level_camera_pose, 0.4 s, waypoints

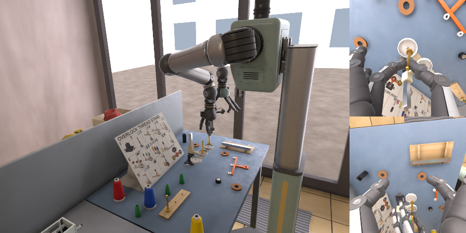R 284 454 1402, 0 100 0, 85 0 -52, 69, tips 0 -44 145, 23 103 129, 0 43 147, -23 100 132. L 174 528 1216, -2 100 0, 23 1 -97, 2, tips 0 11 144, 23 -79 145, 0 -8 146, -23 -79 145. Base. Camera 701, -2 33 94, 100 5 0
R571614600500600500585500448069t500500500i500500500m500500500r500500500 L543632554498600500523501403002t500500500i500500500m500500500r500500500 B500500500

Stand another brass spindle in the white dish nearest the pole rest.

Ri500499500r500503497 L543633554498600501523501403000t500485493i500499500m500524486 B499500500
